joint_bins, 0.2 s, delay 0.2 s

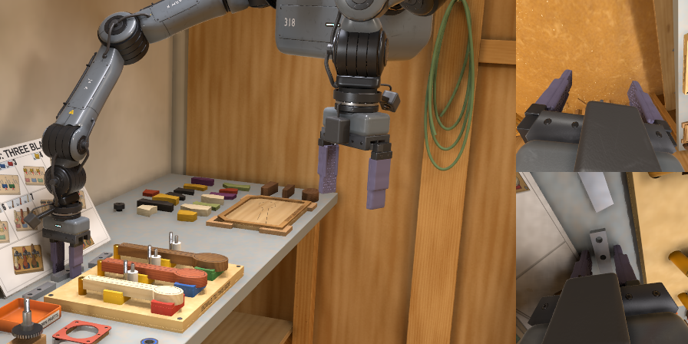R joints 65 33 -122 60 -40 1 -82, 475 -339 874, 0 0 -100, -44 90 0, 38. L joints -35 111 16 133 -63 -1 142, 317 378 1194, 0 0 -100, 0 -100 0, 94. Torso joints 756. Base. Camera 1069 1159 1456, -58 -78 -22, -81 59 4

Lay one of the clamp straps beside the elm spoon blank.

128 128 128 128 128 128 128 1 128 128 128 128 128 128 128 255 128 128 128 128
